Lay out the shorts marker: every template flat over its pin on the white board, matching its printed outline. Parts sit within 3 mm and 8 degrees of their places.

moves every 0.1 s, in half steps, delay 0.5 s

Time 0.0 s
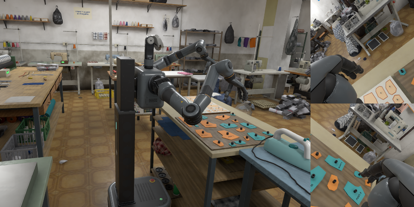C516 R627586584501600500596499529096t517487622i529606624m506607625r482607621e555595526 L618566704500600500405500470096t517513622i529394623m506393625r482393621e530551748

hold
R500496500 L500496500
R500484500e500484500 L500484500e500484500
R500468500e500468500 L500468500e500468500
R498454500e502456500 L498454500e500458500
R498450500e504454501 L498450500e500456498
R500454500e502458500 L498454500e500458498
R500460500e500460500 L500460500e500460500
R500460500e500460500 L500460500e500460500
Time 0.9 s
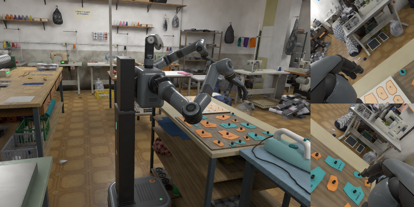C516 R628582584501600500596499529096t517487622i529606624m506607625r482607621e555591526 L618562704500600500405500470096t517513622i529394623m506393625r482393621e530547748

R500460500e500460500 L500460500e500460500
R500462500e500462500 L500460500e500460500
R498464500e498462500 L500462500e500462500
R500462500e498462500 L500462500e500462500
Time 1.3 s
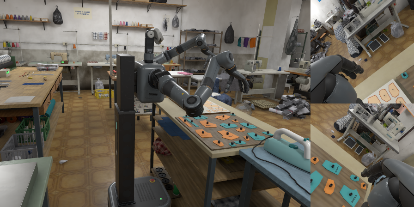C516 R627572584501600500596499529096t517487622i529606624m506607625r482607621e556582526 L618552704500600500405500470096t517513622i529394623m506393625r482393621e530538748

R500466500e498464500 L500468500e500464502
R500480500e494474499 L500480500e498472504
hold
hold
